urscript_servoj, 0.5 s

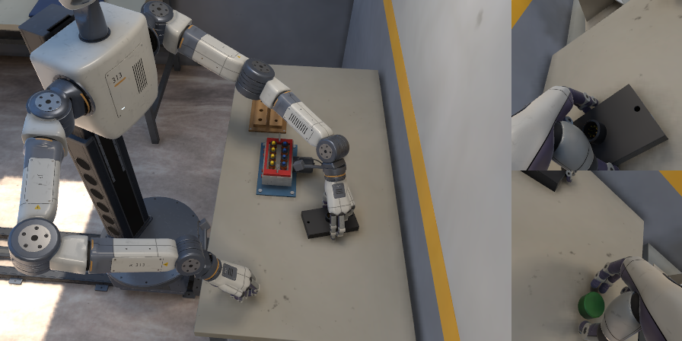R joints 75 58 -97 94 64 -36 26, 602 -280 20, 0 0 -100, 93 37 0, 50, tips 15 15 124, 24 79 125, 6 79 125, -10 40 66, -21 39 60. L joints 71 5 -71 30 88 -50 -38, 745 36 19, 0 -1 -100, -62 78 -1, 87, tips 15 4 124, 24 -103 125, 6 -94 125, -10 -40 66, -21 -39 59. Torso joints 723. Base. Camera 877 -721 1144, -28 57 -77, 89 45 0
servoj([1.3105, 1.0141, -1.6884, 1.6400, 1.1194, -0.6320, 0.4543]) # right
rq_move(123) # right
set_thumb([0.015, 0.015, 0.124]) # right
set_index([0.024, 0.079, 0.125]) # right
set_middle([0.006, 0.079, 0.125]) # right
set_ring([-0.010, 0.040, 0.066]) # right
set_little([-0.021, 0.039, 0.060]) # right
servoj([1.2362, 0.0925, -1.2446, 0.5262, 1.5396, -0.8675, -0.6554]) # left
rq_move(23) # left
set_thumb([0.015, 0.004, 0.124]) # left
set_index([0.024, -0.103, 0.125]) # left
set_middle([0.006, -0.094, 0.125]) # left
set_ring([-0.010, -0.040, 0.066]) # left
set_little([-0.021, -0.039, 0.059]) # left
set_torso([0.723])
set_base([0.000, 0.000, 0.0000])

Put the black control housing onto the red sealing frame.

servoj([1.3108, 1.0153, -1.6881, 1.6429, 1.1168, -0.6330, 0.4570]) # right
servoj([1.2599, 0.1472, -1.2752, 0.6543, 1.4805, -0.8731, -0.4834]) # left
rq_move(81) # left
set_thumb([0.016, -0.027, 0.125]) # left
set_index([0.023, -0.090, 0.128]) # left
set_middle([0.006, -0.079, 0.123]) # left
set_ring([-0.010, -0.040, 0.062]) # left
set_little([-0.020, -0.039, 0.056]) # left
set_base([0.000, 0.000, 0.0002])
